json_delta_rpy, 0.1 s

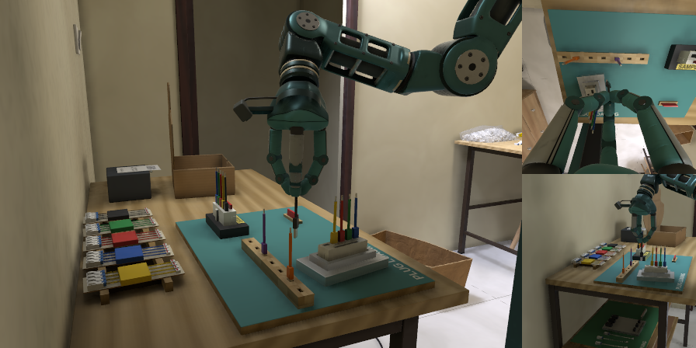R 498 -91 145, 2 -2 -100, -47 -88 1, 0, tips 0 -7 152, 7 4 152, -9 5 152. Base. Camera 779 470 302, -36 -91 -21, -93 37 -1

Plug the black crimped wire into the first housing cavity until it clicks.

{"arm": {"position": {"x": -3.4, "y": 5.1, "z": 1.5}, "rotation": {"roll": -0.1, "pitch": -0.1, "yaw": -4.1}}}
